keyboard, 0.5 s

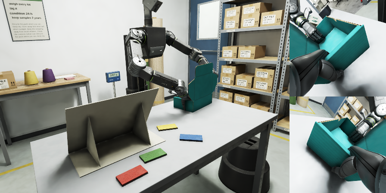R 260 467 1205, -1 100 -2, 71 2 71, 4, tips 14 30 104, 17 46 104, 3 47 104, -11 46 102, -22 46 91. L 441 467 1367, 10 99 7, 75 -12 65, 4, tips 15 -31 103, 18 -47 104, 3 -48 104, -10 -48 100, -23 -49 91. Base. Camera 1281, -2 29 96, 100 5 0

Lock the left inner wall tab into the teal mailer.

R> d2 r21 i1 e2 l2 z6 thumb -1 -26 9 index 0 13 4 middle 0 8 2 ring -1 7 1 little 0 3 0 L> a1 r26 s3 k5 q1 j5 z7 thumb -1 25 10 index 1 -13 4 middle 0 -7 2 ring 0 -3 0 little 0 -3 0
